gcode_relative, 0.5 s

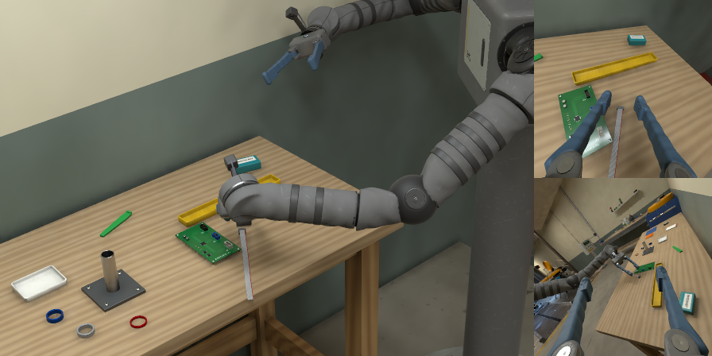R 511 -194 259, 45 88 -11, 79 -46 -41, 124. L 658 134 66, 3 -78 -62, -100 -4 0, 46. Camera 659 1832 1151, -3 -86 -51, -100 7 -5

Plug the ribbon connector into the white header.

T2 G91 G1 X0.3 Y-7.8 Z-30.8 A0.0 B0.0 C0.0 S24.1
